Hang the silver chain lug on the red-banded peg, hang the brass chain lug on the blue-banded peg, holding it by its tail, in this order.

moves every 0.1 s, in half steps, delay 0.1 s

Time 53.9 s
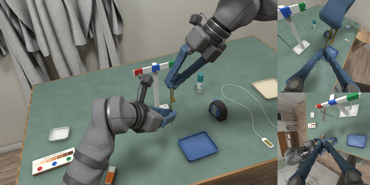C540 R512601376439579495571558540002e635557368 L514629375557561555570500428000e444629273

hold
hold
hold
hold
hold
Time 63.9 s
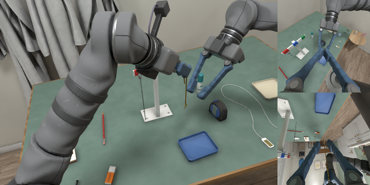C540 R531614379443568454562500422026e641569368 L522587372554567552569500428000e441601300

R489518489499512499500
R474520478499520499500
R461514471500526500500
R456508468500524500500e508498497
R460502472500522500500
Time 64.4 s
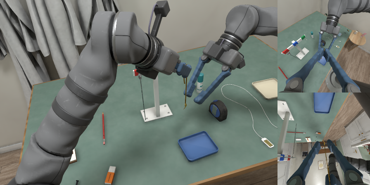C540 R527617376439568460554499416026e643571368 L522587372554567552569500428000e441601300

R471500481
hold
hold
hold
hold
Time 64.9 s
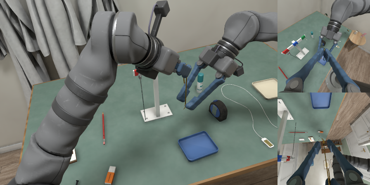C540 R523617373436568465547499412026e643570368 L522587372554567552569500428000e441601300

hold
hold
hold
hold
hold
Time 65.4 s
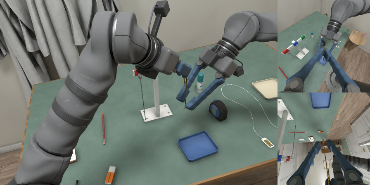C540 R523617373436568465547499412026e643570368 L522587372554567552569500428000e441601300

hold
hold
hold
hold
hold
